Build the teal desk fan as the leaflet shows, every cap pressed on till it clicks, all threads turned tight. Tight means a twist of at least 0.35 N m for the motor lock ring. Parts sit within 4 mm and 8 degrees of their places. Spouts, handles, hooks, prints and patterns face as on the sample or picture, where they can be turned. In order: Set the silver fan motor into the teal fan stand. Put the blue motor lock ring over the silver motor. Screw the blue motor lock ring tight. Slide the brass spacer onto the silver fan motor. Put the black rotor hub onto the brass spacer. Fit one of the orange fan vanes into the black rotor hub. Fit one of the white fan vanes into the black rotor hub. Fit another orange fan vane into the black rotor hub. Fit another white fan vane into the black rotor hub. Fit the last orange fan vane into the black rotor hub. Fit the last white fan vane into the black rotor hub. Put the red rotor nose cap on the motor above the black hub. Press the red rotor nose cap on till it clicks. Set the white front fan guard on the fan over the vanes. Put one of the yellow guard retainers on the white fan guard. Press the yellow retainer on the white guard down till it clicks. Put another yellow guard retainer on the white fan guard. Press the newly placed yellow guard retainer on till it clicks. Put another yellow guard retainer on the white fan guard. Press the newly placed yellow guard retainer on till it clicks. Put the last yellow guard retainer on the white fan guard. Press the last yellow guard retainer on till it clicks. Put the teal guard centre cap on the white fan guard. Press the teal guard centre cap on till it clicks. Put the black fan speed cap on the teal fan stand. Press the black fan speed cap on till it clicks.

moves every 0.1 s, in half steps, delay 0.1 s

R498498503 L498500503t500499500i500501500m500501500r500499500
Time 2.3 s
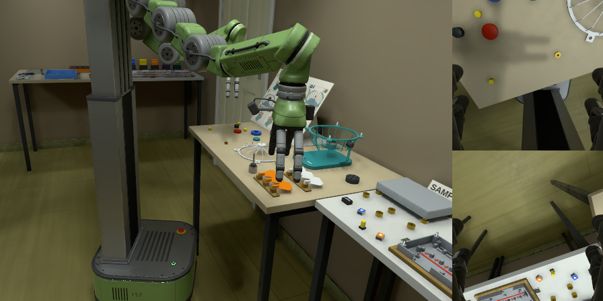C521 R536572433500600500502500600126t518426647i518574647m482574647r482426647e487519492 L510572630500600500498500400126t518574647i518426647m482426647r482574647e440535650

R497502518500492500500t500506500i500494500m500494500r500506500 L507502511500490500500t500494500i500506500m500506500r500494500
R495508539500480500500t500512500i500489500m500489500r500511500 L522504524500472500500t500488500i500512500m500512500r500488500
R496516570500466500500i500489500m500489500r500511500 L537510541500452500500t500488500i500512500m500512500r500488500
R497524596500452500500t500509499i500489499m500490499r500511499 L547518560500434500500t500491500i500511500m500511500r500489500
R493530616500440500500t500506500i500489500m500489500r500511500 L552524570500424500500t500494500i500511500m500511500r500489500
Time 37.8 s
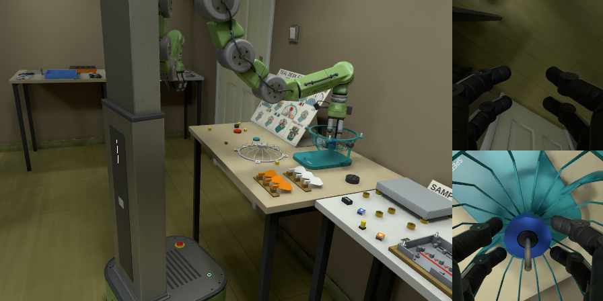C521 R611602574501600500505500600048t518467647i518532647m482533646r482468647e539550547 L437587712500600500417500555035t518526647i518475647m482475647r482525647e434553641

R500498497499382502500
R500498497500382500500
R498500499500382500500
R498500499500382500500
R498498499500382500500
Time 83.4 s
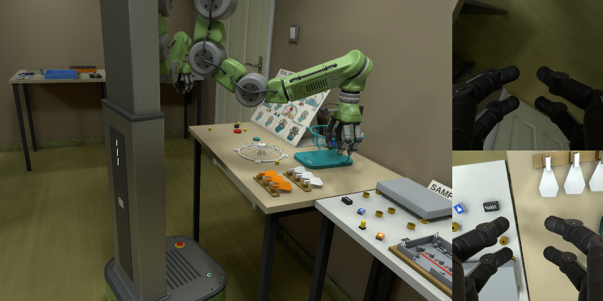C521 R594588504500600501472499596035t519474646i518525647m482525647r482475646e522548521 L448589707501600503415500552017t518516647i518484647m482483646r482516647e437554635

B497497472
R498500496500500500500 B496496462
B495494454
B494493446
B493493439
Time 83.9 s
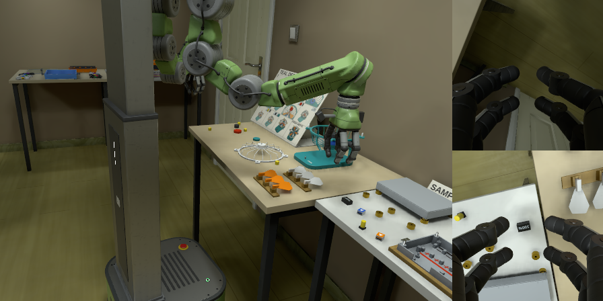C521 R584587480500600500486500599035t519474646i518525647m482525647r482475646e516548507 L469589702501600502423500564017t518516647i518484647m482483646r482516647e447554632

B492493431
B492492426
B491491422
B491491419
B490491416
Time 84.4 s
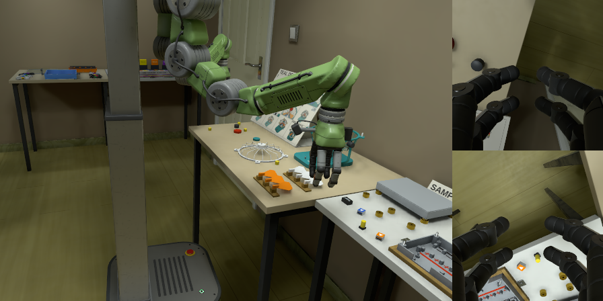C521 R558588440500600500513500599035t519474646i518525647m482525647r482475646e499548484 L505589685502600502443500582017t518516647i518484647m482483646r482516647e466554623

B490490415
B490490415
B491491416
B491491418
B491491423
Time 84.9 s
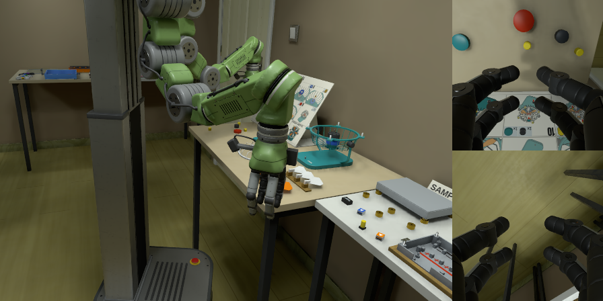C521 R516588405500600500542499591035t519474646i518525647m482525647r482475646e473548465 L540588654502600501470499596017t518516647i518484647m482483646r482516647e484554607

B492492427
B493493432
B493493438
B494494447
B495495455
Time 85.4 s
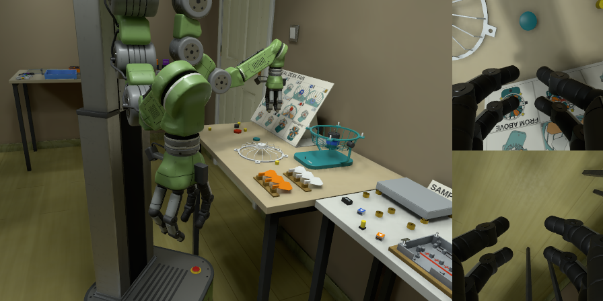C521 R477588387501600500562499578035t519474646i518525647m482525647r482475646e450548456 L559588624503600501494499600017t518516647i518484647m482483646r482516647e494554591

B496496464
B497496473
B498498482
hold
hold
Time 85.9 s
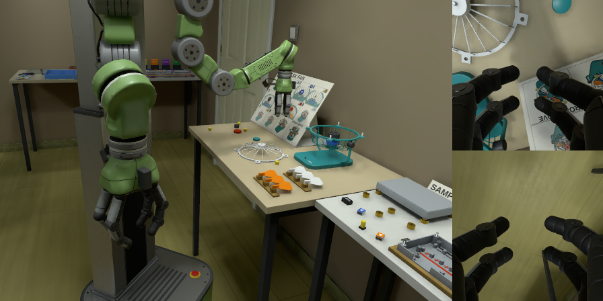C521 R462588383501600500569499572035t519474646i518525647m482525647r482475646e441548454 L564588611503600501503499600017t518516647i518484647m482483646r482516647e496554585

hold
L504504475500496497500 B500500499
L510510442501494496500e488508480
L513518409501490493500e479512468
L513526389499488492500
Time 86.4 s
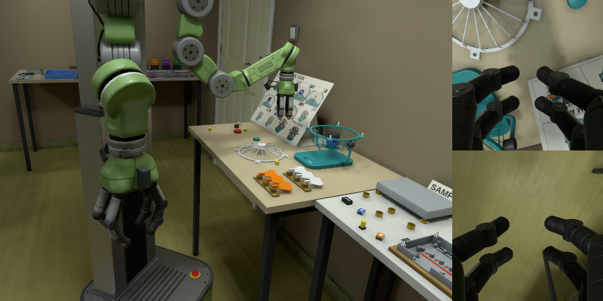C521 R462587384500600500569500572035t519474646i518525647m482525647r482475646e441548454 L567591601505600501499499600017t518516647i518484647m482483646r482516647e494556581

L510532379500486490500
L506534378499486489500
L499536378499486489500
L492534377499486489500
L482532377500486490500
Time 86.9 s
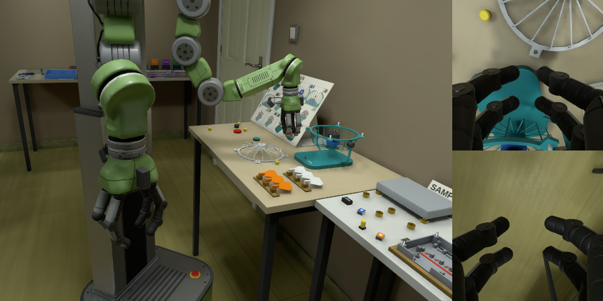C521 R462588383500600500569500572035t519474646i518525647m482525647r482475646e441548454 L568600569514599503486499599017t518516647i518484647m482483646r482516647e487563574

L470530378500484490500
L458526384499484489500
L446524387499486489500
L430518395500486490500
L418514404500486490500
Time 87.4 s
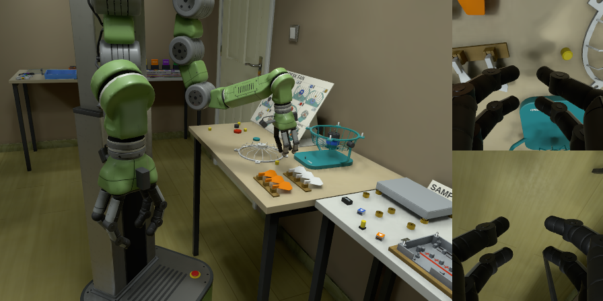C521 R462588383500600500569500572035t519474646i518525647m482525647r482475646e440548454 L554607536523597508472499596017t518516647i518484647m482483646r482516647e478566571

L407510418500484490500
L401506431501486493500
L414504451502488494500
L436504468501492496500
L465504486
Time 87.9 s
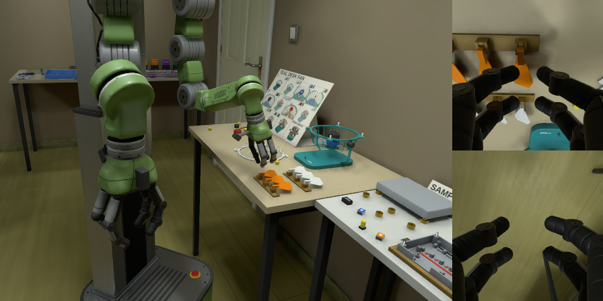C521 R462588383500600500569500572035t519474646i518525647m482525647r482475646e441548454 L535608522529595512462500593017t518516647i518484647m482483646r482516647e472566574

L487502497499498502500
hold
hold
hold
hold
L499498504
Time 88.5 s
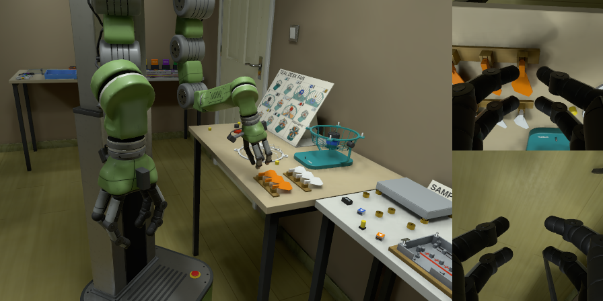C521 R462588383500600500569500572035t519474646i518525647m482525647r482475646e441548454 L534609521528595512461500592017t518516647i518484647m482483646r482516647e471566574

L501500506
hold
hold
hold
L514512501498502499500t500498499i500503499m500502499r500497499
L528528499t500494498i500509497m500508497r500492497
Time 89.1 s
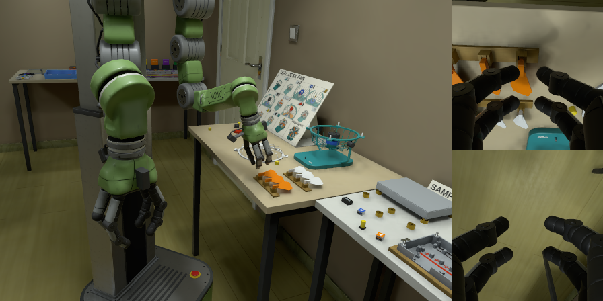C521 R462588383500600500569500572035t519474646i518525647m482525647r482475646e441548454 L534609522528595512462500592017t518516647i518484647m482483646r482516647e471566574

L530536500500502500500t500498499i500503499m500502499r500497499
L520536503t500495499i500507498m500507498r500493498
L509522505t500502502i500496502m500497502r500504502
hold
Lt500504501i500495502
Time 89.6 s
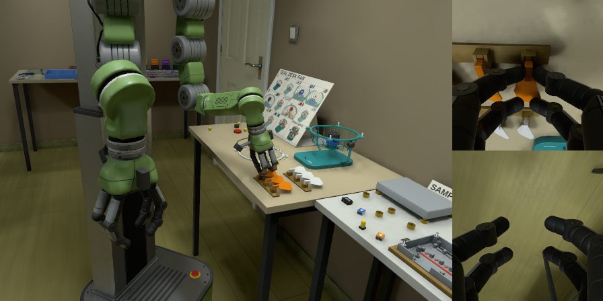C521 R462588383500600500569500572035t519474646i518525647m482525647r482475646e441548454 L540617522528595512463500593008t518513646i518488646m482488645r482511645e473567573

Lt500502500
Lt500496500i500503500m500502500r500497500
L500500503i500506500m500505500r500495500
L500502503t500495500r500495500
L500502503t500494500i500506500m500505500r500495500
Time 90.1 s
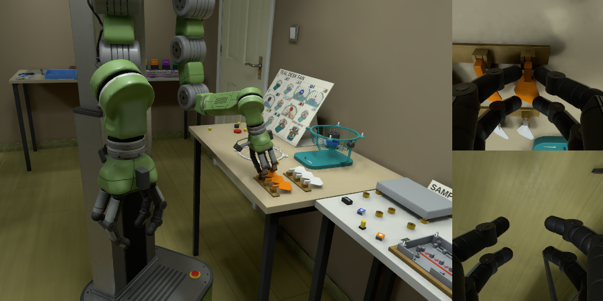C521 R462588383500600500569500572035t519474646i518525647m482525647r482475646e441548454 L540617522528595511463500593007t518511647i518488647m482488647r482512647e472567573

Lt500499500i500501500m500505500r500495500
Li500501499m500505500r500494500
L500500503t500497499i500504499m500501500r500499500
L500494503t500493497i500509496m500505497r500495497
L500486503t500489496i500514495m500509495r500490495
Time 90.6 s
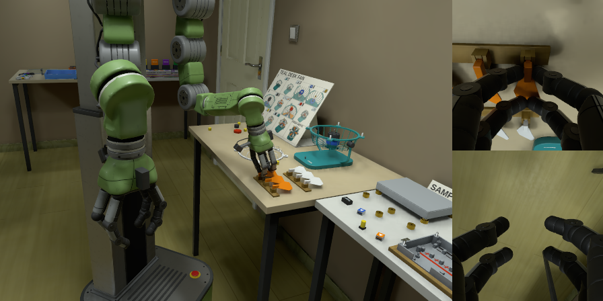C521 R462588383500600500569500572035t519474646i518525647m482525647r482475646e441548454 L540617522528595511463500593005t518510647i518489647m482492647r482507647e472567573

L500472503500502500500t500488495i500517493m500512494r500487494
L505460504500508500500r500488494
L527446514500522500500
L554438524500538500500
L579434538501550498500
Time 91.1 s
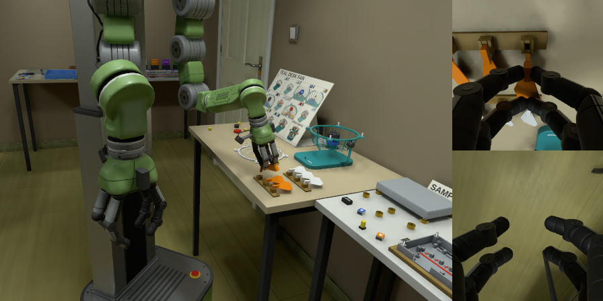C521 R462588383501600500569499572035t519474646i518525647m482525647r482475646e441548454 L544607523529595508473500596003t518509647i518490647m482494646r482505646e474566572

L594434548500558497500
L601438556498562499500
L602442561501564498500
L601446566501564498500
L601448568501566498500
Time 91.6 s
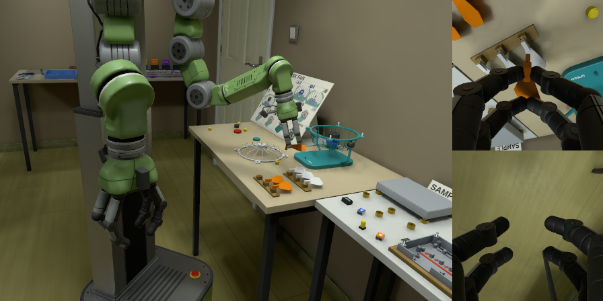C521 R462588383501600500569499572035t519474646i518525647m482525647r482475646e440548454 L569591536530595491526501597003t518509647i518490647m482494646r482505646e487562569

L600454573501566498500
L600460577501566498500
L599466582500568497500
L598470583500568497500
L590484583501564498500
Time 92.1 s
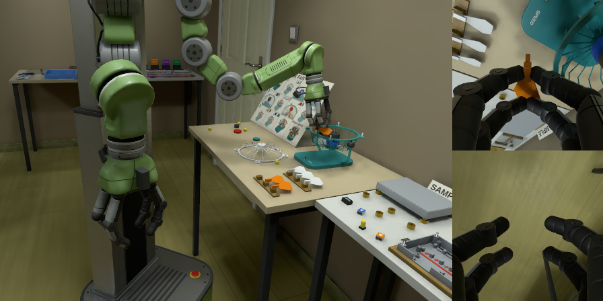C521 R462588383501600500569500572035t519474646i518525647m482525647r482475646e440548454 L597580557518595474579501561003t518509647i518490647m482494646r482505646e514550574

L581496575501560498500
L561512552500548497500
L538522529500534497500
L514520511502518497500
hold
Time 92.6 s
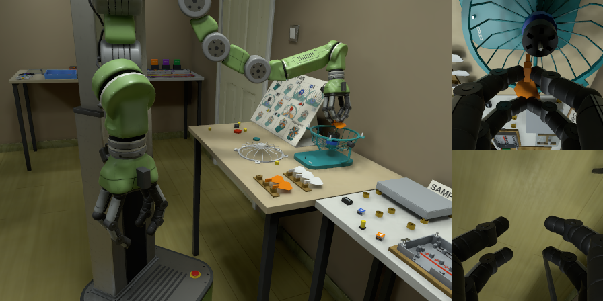C521 R462588384500600500569500572035t519474646i518525647m482525647r482475646e440548454 L611582569508595468596501528003t518509647i518490647m482494646r482505646e531538581

L497500498501500498500
hold
L498500499
hold
hold
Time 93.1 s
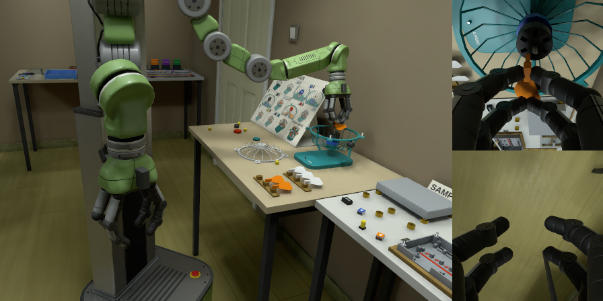C521 R462588383500600500569500572035t519474646i518525647m482525647r482475646e440548454 L611583569508595469596500527003t518509647i518490647m482494646r482505646e530539581

hold
L498500499
hold
L497498500
L497498500
hold
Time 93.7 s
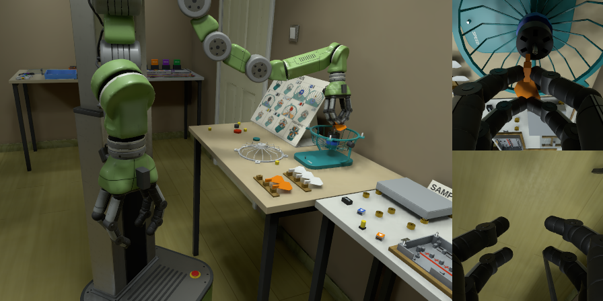C521 R462588383500600500569500572035t519474646i518525647m482525647r482475646e440548454 L611583568508595469596500527003t518509647i518490647m482494646r482505646e530539581

L502502497497500500500
L511508489493502499500
L514518485493502499500
L511528489494500501500
L505528494
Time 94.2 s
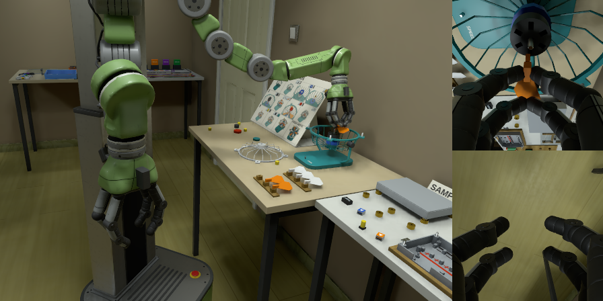C521 R462588383500600500569500572035t519474646i518525647m482525647r482475646e440548454 L614587566508593465596502527003t518509647i518490647m482494646r482505646e533538581

L502518497
L497510500
L496504502
L495508504
L496516502
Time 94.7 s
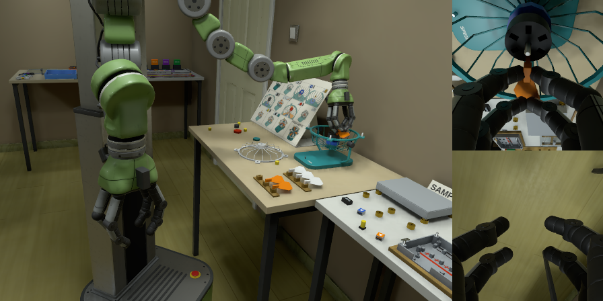C521 R462588383501600500569500572035t519474646i518525647m482525647r482475646e440548454 L614590566508593465596502527003t518509647i518490647m482494646r482505646e533538581

L497516500
L500506500
hold
hold
hold
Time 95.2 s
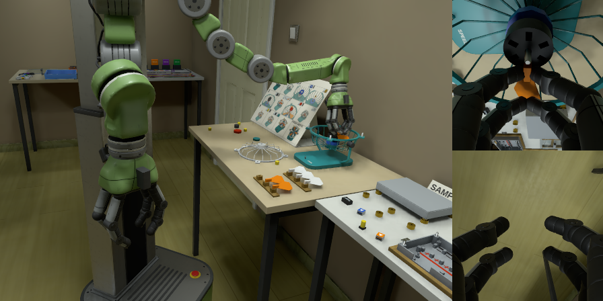C521 R462588383500600500569500572035t519474646i518525647m482525647r482475646e440548454 L614593566508593465596502527003t518509647i518490647m482494646r482505646e532539581

hold
hold
L499496502
hold
hold
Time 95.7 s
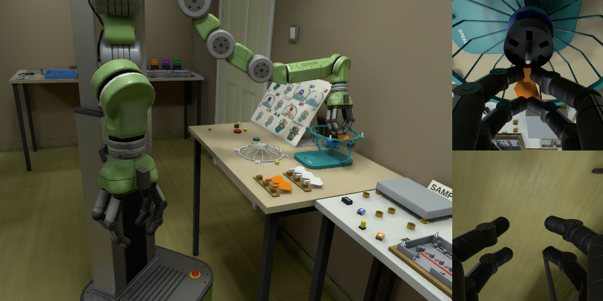C521 R462588383500600500569500572035t519474646i518525647m482525647r482475646e440548454 L614592566508593465596502527003t518509647i518490647m482494646r482505646e532539581

hold
Lt500490496r500490495
L497500500t500495498i500508497m500505498r500495498
Lt500500499i500500501m500500501r500500501
Lt500501500i500499500m500499500r500501500
Lt500501500i500498500m500498500r500501500
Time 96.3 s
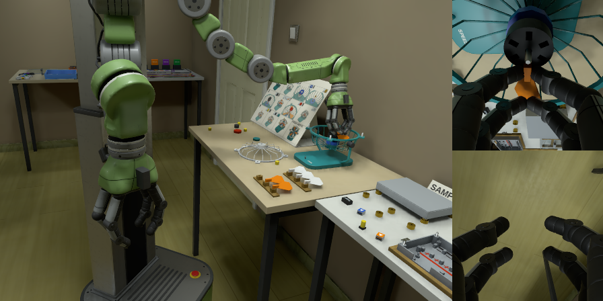C521 R462588383500600500569500572035t519474646i518525647m482525647r482475646e440548454 L614592566508593465596502527006t518510647i518489648m482493647r482507647e532539581

Lt500502500i500498499m500498499r500502499
L497494500t500503499i500497499m500497499r500503499
L497484500t500505499i500496499m500495500r500507500
L499474502i500497500m500495501
L499468502t500502500i500499500m500496501
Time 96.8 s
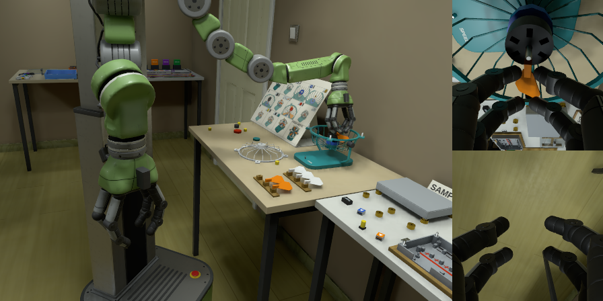C521 R462588383500600500569500572035t519474646i518525647m482525647r482475646e440548454 L614590566508593465596502527014t518515646i518485647m482488646r482512646e532538581

L497468500
L497478500r500501500
Lm500499500
Lr500501500
hold
L496496499500498500500t500501500i500499499m500498500r500502500
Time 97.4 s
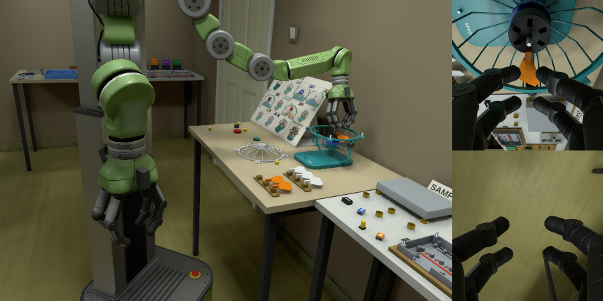C521 R462588383500600500569500572035t519474646i518525647m482525647r482475646e440548454 L614586566508593465596502527015t518515647i518485647m482486646r482515646e533537581

L484486495500488500500
L467478484500472500500
L441482462503452500500i500499500
L417492441503436500500
L401506426502426501500
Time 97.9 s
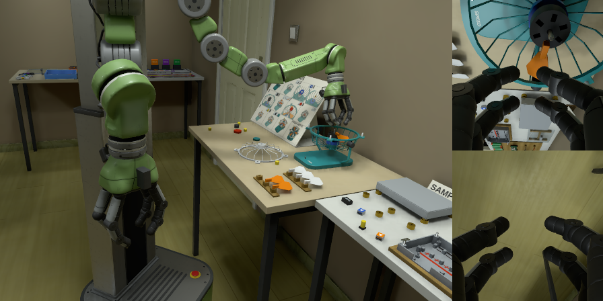C521 R462587384500600500569500572035t519474646i518525647m482525647r482475646e440548454 L606582560517594469586501550016t518516647i518484646m482484646r482516646e519548576

L396516422500420503500
L395528424502416504500
L397540428502416504500
L402552434500416503500
L407560441500416503500
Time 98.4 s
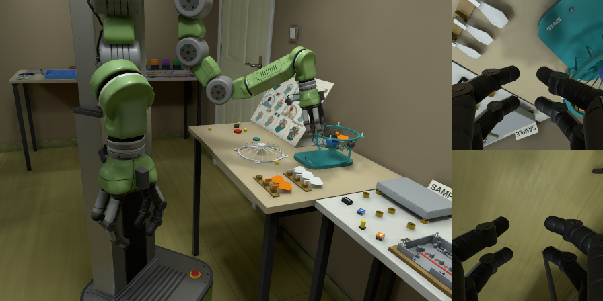C521 R462588383500600500569500572035t519474646i518525647m482525647r482475646e440548454 L580589541531594490531500595017t518516647i518484646m482484646r482516646e491561568

L417568451500420503500
L428572459499426504500
L447566474498442503500
L467550484499458502500
L484528495499478502500
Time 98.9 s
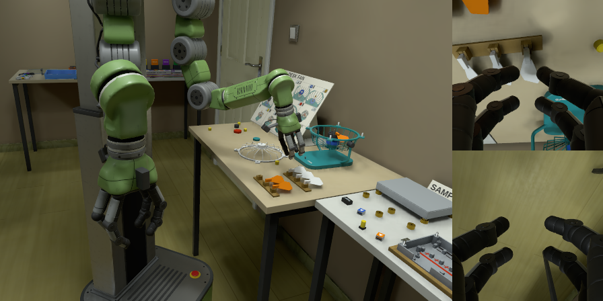C521 R462588383500600500569500572035t519474646i518525647m482525647r482475646e441548454 L561607531529595511466499594017t518516647i518484646m482484646r482516646e482565567

hold
hold
hold
hold
hold
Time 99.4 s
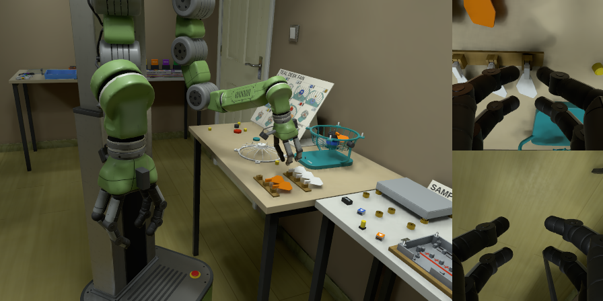C521 R462588383500600500569500572035t519474646i518525647m482525647r482475646e440548454 L561608530529595512463500593017t518516647i518484646m482484646r482516646e482565567

L502500501
hold
L500500503500498500500
hold
hold
L517514508t500499500i500501500m500501500r500499500
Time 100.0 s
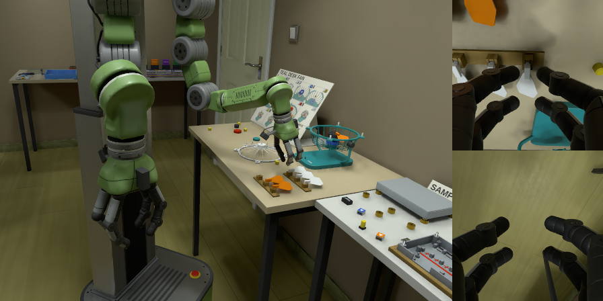C521 R462588383500600500569500572035t519474646i518525647m482525647r482475646e440548454 L561608530528595512463500593017t518516647i518484646m482484646r482516646e482565567

L532528514t500496499i500504499m500505499r500495499
L533538516t500499500i500501500m500501500r500499500
L523536510t500497499i500504499m500504499r500496499
L511522506t500501501i500499501m500499501r500501501
L502508504
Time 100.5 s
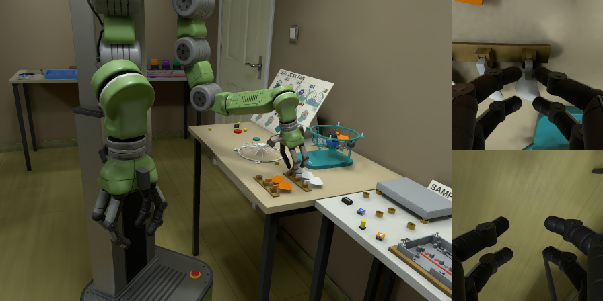C521 R462588383500600500569500572035t519474646i518525647m482525647r482475646e440548454 L568616533528595512463499593011t518513646i518487646m482487646r482513646e485565566

hold
Lm500499500r500501500
Lt500496500i500503500m500503500r500497500
L499500502t500494500i500505500m500506500r500495500
L499502502t500494500i500506500r500495500
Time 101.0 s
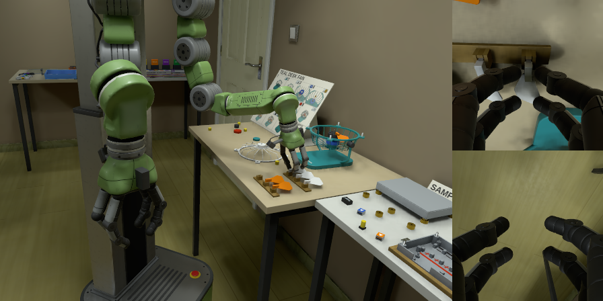C521 R462588383500600500569500572035t519474646i518525647m482525647r482475646e440548454 L568616533528595512463500593009t518512647i518487647m482488647r482513647e485565566

Lt500494500i500506500m500506500r500494500
Lt500499500i500501500m500506500r500494500
Lt500499499r500494500
L500500503t500494498i500507497m500505498r500496498
L500494503t500490496i500513495m500509495r500492495
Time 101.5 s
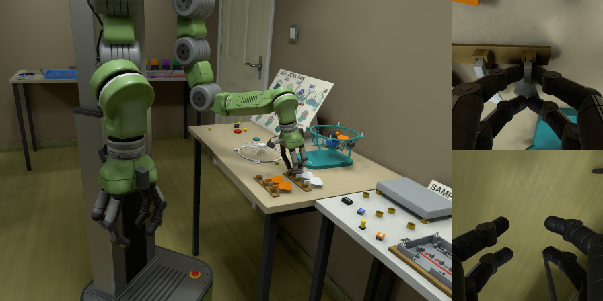C521 R462588383500600500569500572035t519474646i518525647m482525647r482475646e440548454 L567617533528595512463500593005t518510647i518489647m482493648r482507647e485565566

L500486503t500488495i500516493m500513493r500488493
L498466503498502499500
L498446509498506499500m500511494
L508420532500514500500
L523400556500522500500
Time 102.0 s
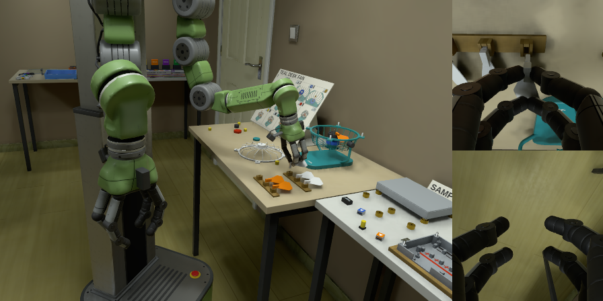C521 R462588383500600500569500572035t519474646i518525647m482525647r482475646e440548454 L568606535529595510468500595003t518508647i518490647m482495646r482506646e485564567

L542398573500526500500
L559404581502528501500
L576418584502530501500
L589430584502530501500
L603448580500532500500
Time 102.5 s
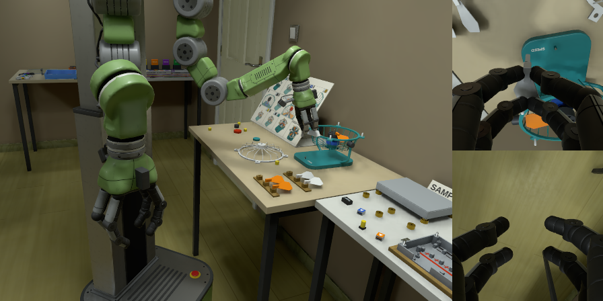C521 R462588383501600500569499572035t519474646i518525647m482525647r482475646e440548454 L584583555530595502492500600003t518508647i518490647m482495646r482506646e498558569

L609464575501532498500
L617484568501532498500
L616502557501530498500
L595518538501526498500
L565526520500520497500
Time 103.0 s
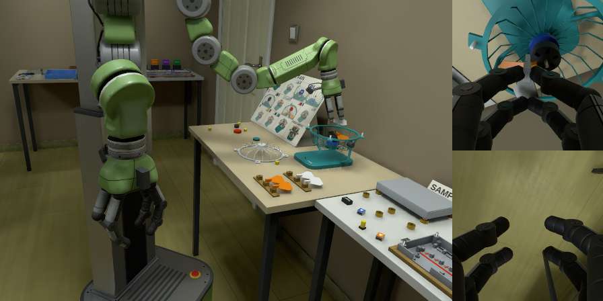C521 R462588383500600500569500572035t519474646i518525647m482525647r482475646e440548454 L613580570529596494520500598003t518508647i518490647m482495646r482506646e522547574

L532520507
L509508502500504497500
hold
hold
hold
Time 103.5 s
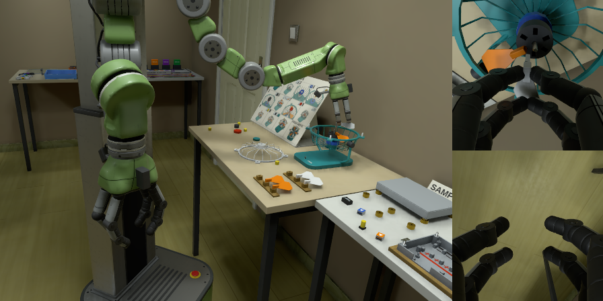C521 R462588383501600500569500572035t519474646i518525647m482525647r482475646e440548454 L617583571530595492524500597003t518508647i518490647m482495646r482506646e525545575

L498500499
L498500499
L497500498
hold
hold
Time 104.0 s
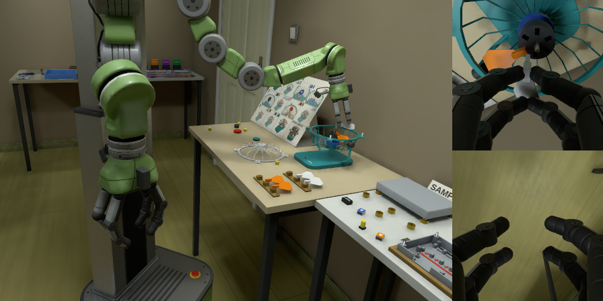C521 R462588383500600500569500572035t519474646i518525647m482525647r482475646e440548454 L617583570530595492524500597003t518508647i518490647m482495646r482506646e524546575

hold
L509506507498500496500
L519516512498500493500
L517526511498498493500
L509528507
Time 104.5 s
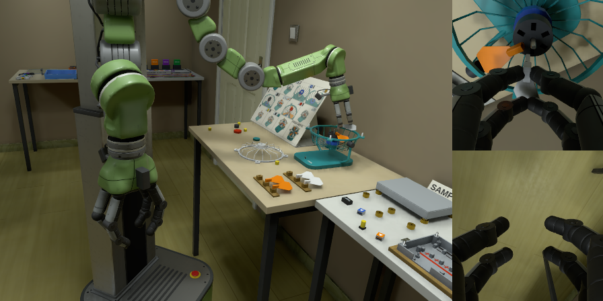C521 R462588383500600500569500572035t519474646i518525647m482525647r482475646e440548454 L620586572533594491524501597003t518508647i518490647m482495646r482506646e525546576

L504522505
L500512503
L497506500501500498500
L494506501
L496512502
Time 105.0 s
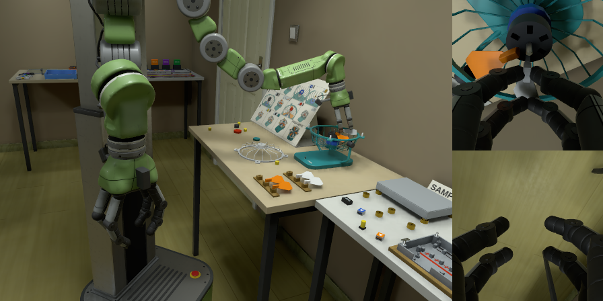C521 R462588383500600500569500572035t519474646i518525647m482525647r482475646e440548454 L621590572534594492524500597003t518508647i518490647m482495646r482506646e524547576

L499518502
hold
L500502500
hold
hold
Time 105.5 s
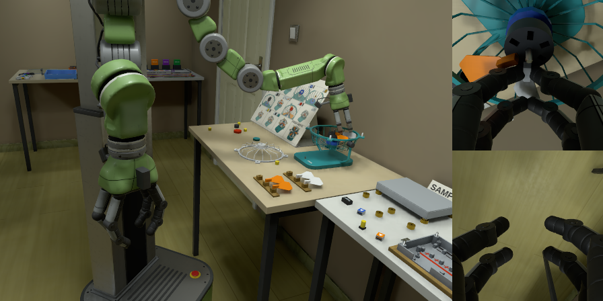C521 R462588383500600500569500572035t519474646i518525647m482525647r482475646e440548454 L621593572534594492524500597003t518508647i518490647m482495646r482506646e524547576

hold
hold
L498498503
L498496503
hold
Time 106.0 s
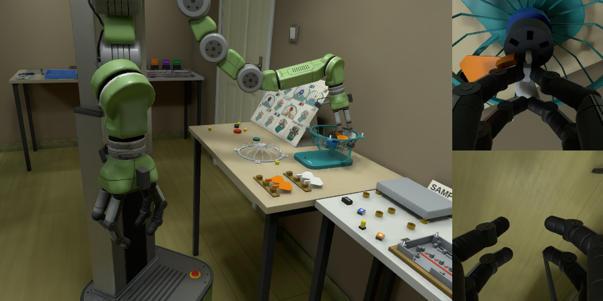C521 R462588383500600500569500572035t519474646i518525647m482525647r482475646e440548454 L621592572534594492524500597003t518508647i518490647m482495646r482506646e524548576

hold
hold
hold
hold
L499500502t500493497i500512495m500508496r500492496
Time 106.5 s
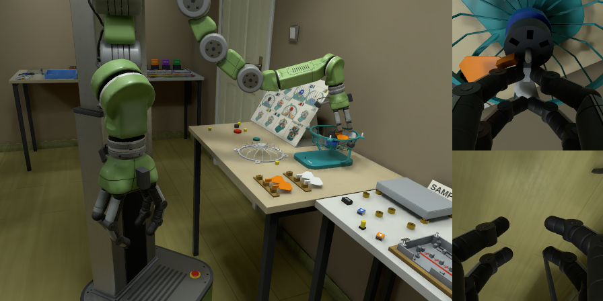C521 R462588383500600500569500572035t519474646i518525647m482525647r482475646e440548454 L621592572534594492524500597003t518508647i518490647m482495646r482506646e524548576

Lt500497499i500504499m500503499r500497499
Lt500501500i500499500m500499500r500501500
Lt500501500i500499500m500499500r500501500
Lt500502500i500498500m500498500r500502500
L497494500t500502500i500498500m500498500r500502500
